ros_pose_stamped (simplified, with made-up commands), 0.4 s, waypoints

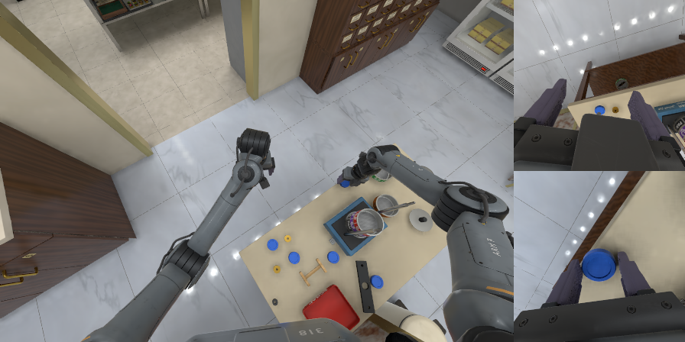R 459 -463 17, 0 1 -100, -30 -96 -1, 53. L 463 -28 261, 0 0 -100, 0 -100 0, 94. Base. Camera 216 -6 911, 36 -4 -93, -11 -99 0
right_pose: {position: {x: 0.4588, y: -0.4629, z: 0.0168}, orientation: {x: -0.989, y: 0.150, z: 0.000, w: 0.003}}
right_gripper: {position: 0.0534}
left_pose: {position: {x: 0.4626, y: -0.0277, z: 0.2607}, orientation: {x: -1.000, y: 0.000, z: 0.000, w: 0.000}}
left_gripper: {position: 0.0940}
base: {forward: 0.0000, left: 0.0000, turn_left: 0.000}

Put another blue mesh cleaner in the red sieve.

right_pose: {position: {x: 0.4582, y: -0.4631, z: 0.0192}, orientation: {x: -0.988, y: 0.155, z: 0.000, w: 0.001}}
right_gripper: {position: 0.0369}
left_pose: {position: {x: 0.4624, y: -0.0278, z: 0.2606}, orientation: {x: -1.000, y: 0.000, z: 0.000, w: 0.000}}
base: {forward: 0.0005, left: -0.0001, turn_left: 0.000}
